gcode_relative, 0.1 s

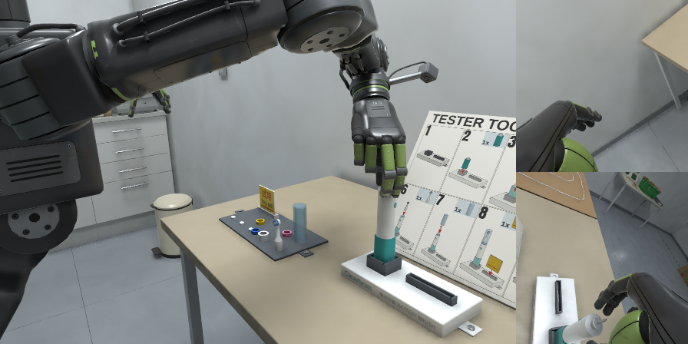R 495 -336 180, 0 0 -100, -60 -80 0, 39, tips 14 19 124, 24 74 125, 7 74 125, -10 40 61, -21 39 56. L 356 470 252, 0 0 -100, -100 0 0, 96, tips 15 12 123, 21 -106 124, 4 -106 125, -13 -107 122, -28 -104 102. Base. Camera 17 -721 379, 50 82 -28, 84 -53 -5

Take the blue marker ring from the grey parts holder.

T1 G91 G1 X-0.7 Y4.3 Z14.9 A0.0 B-0.1 C3.4 S38.6
T1 M100 (middle) 0.0 -0.1 1.0
